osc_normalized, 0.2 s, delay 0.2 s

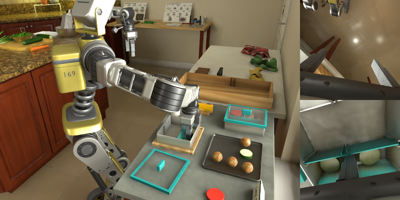R 365 -285 19, 0 0 -100, 67 74 0, 0. L 274 296 250, 0 0 -100, 0 100 0, 110. Base. Camera -46 -1061 637, 27 85 -45, 95 -32 -4

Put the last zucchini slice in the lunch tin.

[0.037, 0.036, 0.000, 0.000, 0.000, 0.000, 1.00, 0.000, 0.000, 0.000, 0.000, 0.000, 0.000, -1.00, 0.000, 0.000, 0.000]
